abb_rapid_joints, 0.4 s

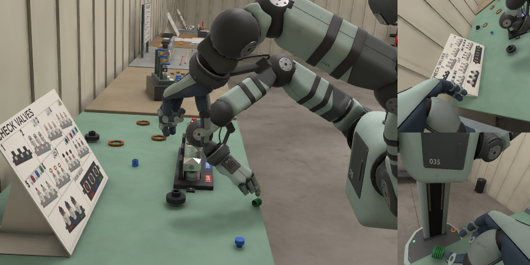R joints 124 -1 42 81 28 -88 -108, 377 -40 60, -40 -43 -81, -66 74 -6, 20, tips 12 17 104, 13 62 105, 5 36 62, -8 34 55. L joints 162 36 28 65 59 -62 -90, 504 348 315, -1 0 -100, -82 57 1, 66, tips 13 0 105, 20 -79 106, 5 -78 106, -8 -34 55. Torso joints 621. Base. Camera 409 1093 547, 10 -95 -29, -99 -12 5
T_ROB_R: MoveAbsJ [124.3,-0.6,41.5,80.7,28.2,-87.5,-108.4], vmax, fine, tool0;
T_ROB_R: g_MoveTo 19.6;
T_ROB_R: Set_thumb [12.4,17.0,104.2];
T_ROB_R: Set_index [12.8,61.9,105.4];
T_ROB_R: Set_middle [5.0,36.4,62.0];
T_ROB_R: Set_ring [-8.1,33.6,55.2];
T_ROB_L: MoveAbsJ [161.9,35.5,28.0,65.1,59.0,-61.5,-89.8], vmax, fine, tool0;
T_ROB_L: g_MoveTo 66.2;
T_ROB_L: Set_thumb [12.7,0.3,104.7];
T_ROB_L: Set_index [20.1,-78.7,105.6];
T_ROB_L: Set_middle [5.1,-78.2,105.7];
T_ROB_L: Set_ring [-8.2,-33.8,55.3];
Set_torso [621.4];
Set_base [0.0,0.0,0.0];

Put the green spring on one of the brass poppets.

T_ROB_R: MoveAbsJ [120.0,-12.5,31.9,70.3,21.4,-101.2,-112.0], vmax, fine, tool0;
T_ROB_R: g_MoveTo 19.9;
T_ROB_R: Set_thumb [12.5,16.7,104.1];
T_ROB_R: Set_index [12.6,62.2,105.9];
T_ROB_R: Set_ring [-8.2,33.7,55.1];
T_ROB_L: MoveAbsJ [162.0,35.5,28.1,65.2,59.0,-61.5,-89.7], vmax, fine, tool0;
T_ROB_L: g_MoveTo 65.9;
T_ROB_L: Set_thumb [12.8,0.1,104.8];
T_ROB_L: Set_index [20.1,-78.8,105.6];
T_ROB_L: Set_middle [5.1,-78.3,105.7];
T_ROB_L: Set_ring [-8.2,-33.6,55.2];
Set_base [0.2,-0.1,0.0];
